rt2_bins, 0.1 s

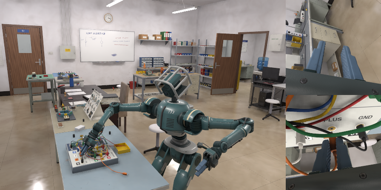R 663 -275 85, 63 1 -77, 0 100 1, 12. L 398 502 233, 94 0 -35, -34 -20 -92, 30. Base. Camera 1234 1036 846, -63 -74 -23, -76 65 2

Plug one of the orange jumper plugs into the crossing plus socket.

0 128 128 127 128 128 128 255 128 128 128 128 128 128 186 128 128 128
